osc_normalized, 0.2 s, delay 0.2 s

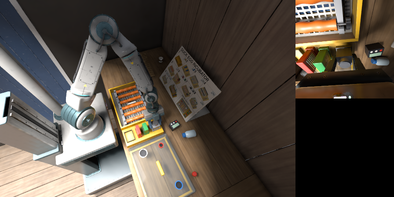R 409 -101 80, 0 -35 -94, 100 -1 0, 49. Base. Camera 234 -402 881, 21 51 -83, 92 -38 0

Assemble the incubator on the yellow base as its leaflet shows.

[0.001, 0.000, 0.025, 0.000, 0.000, 0.000, -0.01, 0.000, 0.000, 0.000]
